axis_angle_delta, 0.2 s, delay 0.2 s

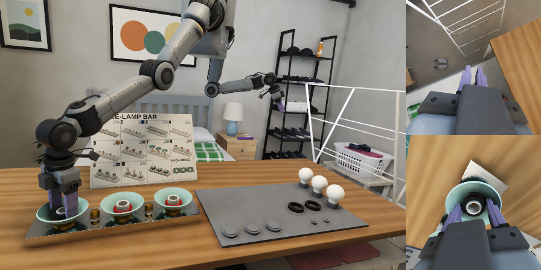R -178 -749 69, 0 0 -100, -97 26 0, 59. L 437 301 271, 48 13 -87, -4 -98 -17, 14. Base. Camera 292 -1194 446, -22 94 -26, 97 24 8

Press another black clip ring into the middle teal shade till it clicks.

right position: 0.0 0.1 0.6; rotation: -0.98 0.03 -0.21 0.1; gripper: 6.6
left position: 0.0 0.0 0.0
base: 0.0 0.0 0.0
